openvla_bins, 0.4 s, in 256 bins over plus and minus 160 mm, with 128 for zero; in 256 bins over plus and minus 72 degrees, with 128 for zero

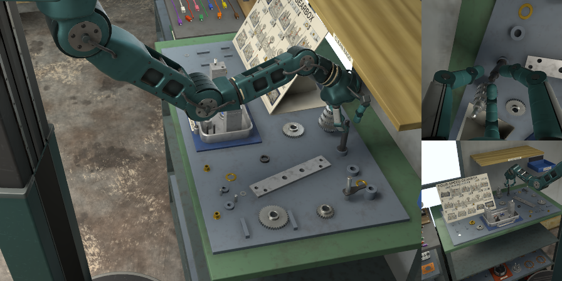R 358 -51 1490, 33 69 64, -94 29 17, 29, tips 0 -23 152, 20 11 153, -20 12 152. Base. Camera 1941, -1 -75 -66

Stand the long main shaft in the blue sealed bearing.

128 139 138 128 128 128 26 128 133 128 123 126 128 131 126 128 128 128 128
